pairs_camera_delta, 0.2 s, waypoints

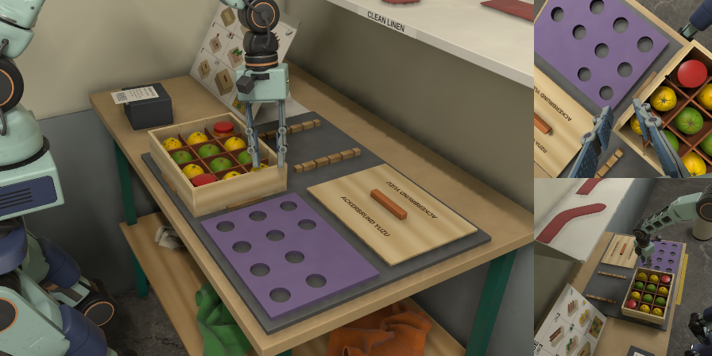R 3 -46 1152, 7 92 38, -99 1 15, 37. Base. Camera 700, 0 -84 -54

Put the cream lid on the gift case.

position x=+55 y=+26 z=-3 rotation rx=-8.2 ry=-3.8 rz=-9.0 grip=-3 | base forward=+0 left=+0 turn_left=+0.0
